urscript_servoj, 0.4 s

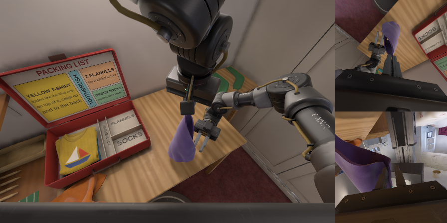R joints 80 22 -129 79 -39 86 8, 351 -128 153, -86 51 -4, -51 -86 0, 20. L joints 147 -9 -114 114 -37 31 -167, 371 -61 389, 13 -6 -99, 45 90 1, 2. Torso joints 747. Base. Head 0 52. Camera 125 0 686, 62 0 -79, 0 -100 0
servoj([1.3880, 0.3795, -2.2440, 1.3796, -0.6821, 1.4940, 0.1322]) # right
rq_move(208) # right
servoj([2.5741, -0.1587, -1.9886, 1.9870, -0.6455, 0.5343, -2.9231]) # left
rq_move(250) # left
set_torso([0.747])
set_base([0.000, 0.000, 0.0000])
set_head([0.0021, 0.9063])

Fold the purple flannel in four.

servoj([1.3617, 0.4083, -2.1832, 1.4461, -0.6980, 1.4209, 0.1605]) # right
servoj([2.5742, -0.1585, -1.9888, 1.9870, -0.6456, 0.5344, -2.9239]) # left
rq_move(246) # left
set_base([0.000, 0.000, -0.0006])
